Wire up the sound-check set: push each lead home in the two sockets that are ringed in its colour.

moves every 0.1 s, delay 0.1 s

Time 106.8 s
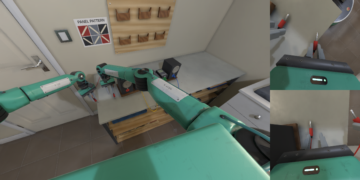C549 R453652378516594469411500455031e517580339 L425651356527594479438501422014e371573287

hold
R502499499
hold
hold
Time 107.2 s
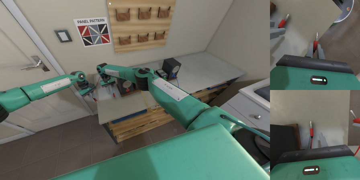C549 R454652378516594469411500455031e518580339 L425651357527594479438501422014e371573287

Re495496497
Re493492498
hold
Re493494497
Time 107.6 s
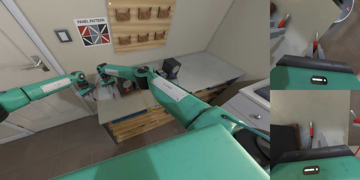C549 R454652378516594469411500455031e517577339 L425651356527594479438501422014e371573287

hold
hold
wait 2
R503499499
R504500499500501500500
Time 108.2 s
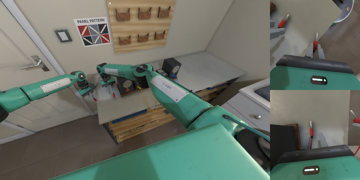C549 R454652378516594469411500455031e517575339 L425650356527594479438501422014e371573287

R505501499
R506502499
R506502500501501500500
R506502500
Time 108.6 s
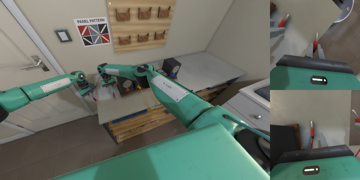C549 R455653378515594469410500456031e518576340 L425650357527594479438501422014e371573287

R506502500500501501500
R506502500
R505503499
R504504498
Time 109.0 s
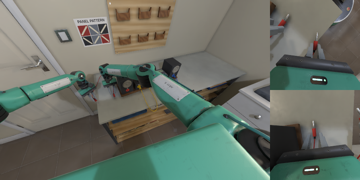C549 R457654379514594469410500457031e520576341 L425650357527594479438501422014e371573287

R504504497
R503503497
R503504497
R503504497
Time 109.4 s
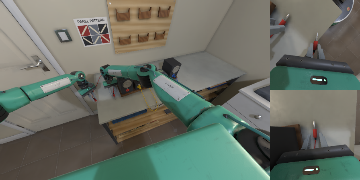C549 R458656378514594469410500457031e521577341 L425650356527594479438501422014e371573287

R502504497
R502503498
R502503498
R502502499
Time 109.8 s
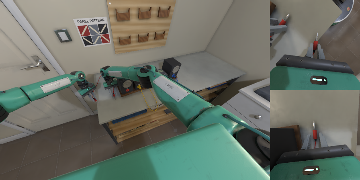C549 R458658378514594469410500457031e522578341 L425650356527594479438501422014e371573287

R501502499
R501502499
R502499499
hold
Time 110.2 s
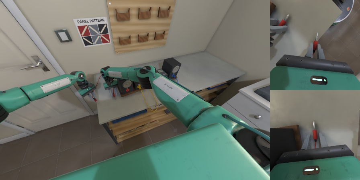C549 R458659378514594469410500457031e521579341 L425650357527594479438501422014e371573287

hold
hold
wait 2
R501498499
R501498499500501500469
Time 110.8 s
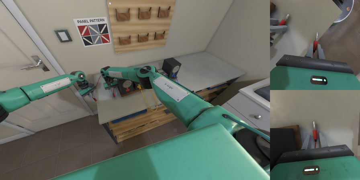C549 R458659378514594469410500457031e521579341 L425650357527594479438501422014e371573287

R501498498
hold
hold
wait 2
R501494499 L501494499
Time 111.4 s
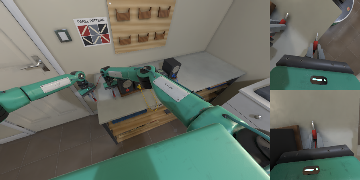C549 R458659377514594469409500458014e521579341 L425650356527594479438501422014e371573287

R501488499 L500488499500499500500
R500475498501501500500 L499475498
R498463497501502499500 L498463498499498501500
R497451496500503499500 L497451497499497501500
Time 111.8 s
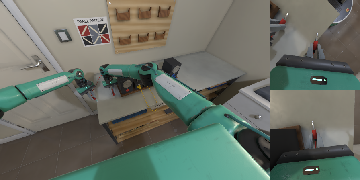C549 R457650377514594470409501460014e524573343 L424641356527594479439500421014e369568285

R497445496500504499500 L497445497499496501500
R499442498502505499500 L496443497500496501500
R500443499503505499500 L496444497500495502500e496472494
R503444502506507500500 L496445496502493503500e495471493
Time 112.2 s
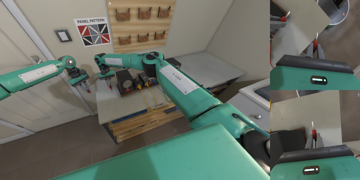C549 R456626377514595471406503466014e528559346 L422618355526595481444499417014e366557282

R506446503508509502500 L496446497505491505500e494473490
R510449505511511503500 L496451496507490506500e493475487
R512452508512513504500 L496455497508489506500
R514457509513513504500 L497461497509488506500
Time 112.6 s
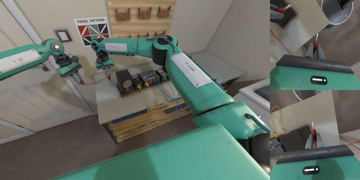C549 R458607378508598482402504479014e536547348 L420600354522597492455502411014e363548277

R515461510513513505500e529468499 L496465497510488506500
R515465510513513506500 L496468497511488506500
R515466510513513507500 L496469497511488505500
R515466509513513507500 L498470498511489505500
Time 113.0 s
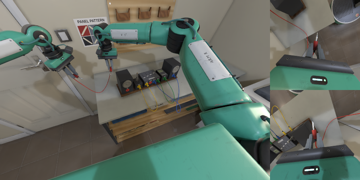C549 R464591383498600501400498499014e549533348 L417585353513599510471514405014e359540271

R515466510512513508500 L497470498511489505500
R515466510512513509500 L497469497512489504500e497485487
R516465510512513509500 L497469497512488503500e497485486
R516465509511512509500 L498469497512488502500
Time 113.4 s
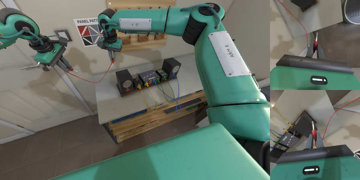C549 R471575388487597522403483519014e565521344 L415571353503595531488531406014e357532263

R517466509511512510500 L499470497512489502500
R519467509510513511500 L501470498512489501500
R521467509510513511500 L503470498512489499500
R523468508509513511500e527487489 L507472498512488498500
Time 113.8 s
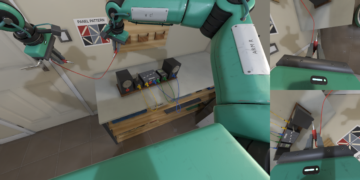C549 R477563391480590538411467530014e575516342 L415560352497589545501545411014e356529259

R525469507508514511500 L510473499512488497500
R529471506507515511500 L515474499511489495500
R533473506507515511500 L519475500510489493500
R537475505506515511500 L524478501509488492500
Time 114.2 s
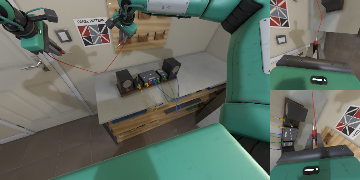C549 R490549395475580554427447544014e591511335 L421548352493580560521560423014e357524258

R540478503505515510500 L529481501509489490500e511487510
R544481501503516510500 L536484502507489488500
R547485499502517509500 L541487503506490486500
R550489499501517508500e534504483 L546490504504490484500
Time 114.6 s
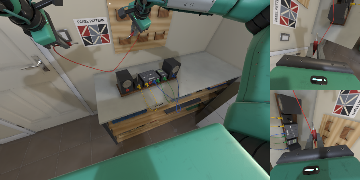C549 R505542396476574563445436554014e602511330 L432542353495575566541562433014e361520261

R551494498500516507500e533506482 L549494505502491483500
R551497496499516507500e533509483 L551497505501491482500
R551500495499516506500e531512484 L552500505500491483500
R549503495498516506500e529513484 L551504505498491483500
